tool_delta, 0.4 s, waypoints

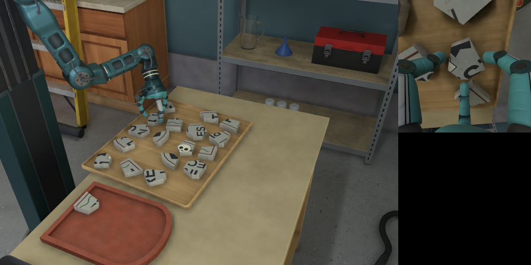R -187 859 1317, 0 100 0, -44 0 90, 68, tips 0 -42 152, 36 21 153, -37 21 152. Base. Camera 899, -1 59 81, 100 2 0

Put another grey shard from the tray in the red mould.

R500500506500500499497t500502500i497498500m502499500 B500500500
